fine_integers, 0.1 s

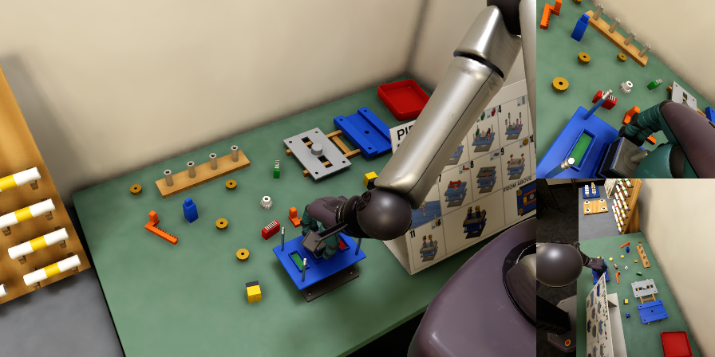R 404 34 76, 1 1 -100, 98 -19 1, 30, tips 15 21 124, 25 66 126, 7 66 125, -10 43 56, -22 42 51. Camera 64 433 807, 53 -43 -73, -63 -78 0
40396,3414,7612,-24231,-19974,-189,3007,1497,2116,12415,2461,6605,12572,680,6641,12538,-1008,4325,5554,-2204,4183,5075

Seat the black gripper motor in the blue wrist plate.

40478,3411,6966,-24246,-19966,-201,1545,1708,4947,11552,2186,5115,12123,522,5315,11940,-1021,4352,5542,-2164,4183,5069
